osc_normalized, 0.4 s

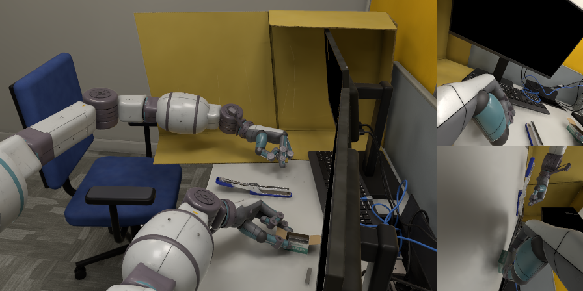R 867 348 31, 89 -4 -45, 4 100 0, 17, tips 21 32 153, 23 85 155, 9 56 79. L 832 664 55, 38 -77 -51, -92 -34 -18, 0, tips 29 -54 100, 26 -59 153, 8 -54 93. Camera 866 -420 671, -19 87 -46, 98 22 1

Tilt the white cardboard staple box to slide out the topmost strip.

[0.000, -0.001, 0.000, 0.000, 0.000, 0.000, 0.95, 0.002, -0.046, 0.006, -0.003, 0.033, 0.005, 0.000, 0.000, 0.000, 0.000, -0.001, 0.000, 0.000, 0.000, 0.000, 1.00, 0.000, 0.000, 0.000, 0.000, 0.000, 0.000, 0.000, 0.000, 0.000]
